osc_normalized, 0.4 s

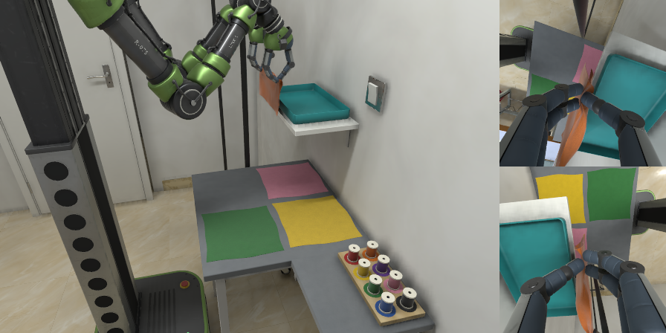R 567 -16 491, 0 0 -100, -100 0 0, 0, tips 0 -6 142, 12 8 144, -12 9 145. L 562 189 479, 0 -1 -100, 98 22 0, 0, tips 0 6 142, 12 -7 145, -12 -9 145. Base. Camera 263 -1042 777, 17 85 -50, 98 -21 -3

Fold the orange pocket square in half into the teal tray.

[0.000, -0.004, -0.011, 0.000, 0.000, 0.000, 1.00, 0.000, 0.000, 0.000, 0.000, 0.000, 0.000, 0.000, 0.000, 0.000, -0.002, 0.001, -0.010, 0.000, 0.000, 0.000, 1.00, 0.000, 0.000, 0.000, 0.000, 0.000, 0.000, 0.000, 0.000, 0.000, 0.000, 0.000, 0.000]
